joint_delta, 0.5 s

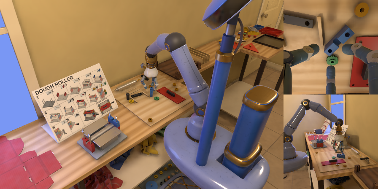R joints -15 30 -30 101 18 54 100, 517 -68 80, 0 0 -100, -54 -84 0, 47, tips 0 -31 147, 27 16 146, -27 16 147. Torso joints 517. Base. Camera -395 796 909, 62 -53 -58, -66 -75 -1

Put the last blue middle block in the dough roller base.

R509525475485527497579499t500500500i499500500m501500500 B500500500
